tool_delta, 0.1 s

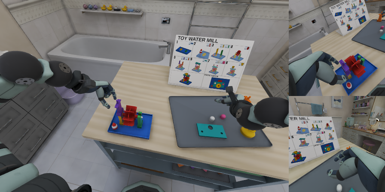R 340 402 344, -28 68 67, 92 -1 39, 19, tips 13 17 104, 13 61 105, 5 36 63, -9 34 56. L -131 367 301, 38 88 -27, -27 -18 -95, 26, tips 13 -12 105, 13 -66 105, 5 -36 62, -9 -34 55. Base. Head 12 48. Camera 549, 0 74 67, 100 0 0

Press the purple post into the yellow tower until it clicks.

R482555496489499510500t500500500i500500500m500500500r500500500 L512499504496497504499t500500500i500500500m500500499r500500500 B500500500
